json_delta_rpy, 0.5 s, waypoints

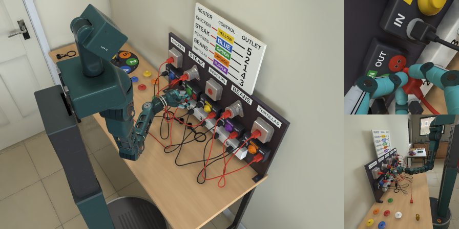R 538 241 194, 90 5 -43, -43 -1 -90, 12, tips 0 1 149, 17 10 151, -19 11 151. Base. Camera -95 -730 1308, 33 59 -73, 88 -47 1

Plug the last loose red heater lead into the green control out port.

{"arm": {"position": {"x": 18.3, "y": 2.0, "z": 1.6}, "rotation": {"roll": -0.9, "pitch": 0.5, "yaw": 0.5}, "grip": 0.00, "thumb": {"thumb_x": 0.0, "thumb_y": 15.9, "thumb_z": -10.8}, "index": {"index_x": -26.0, "index_y": -15.0, "index_z": -17.0}, "middle": {"middle_x": 27.1, "middle_y": -16.0, "middle_z": -17.1}}}
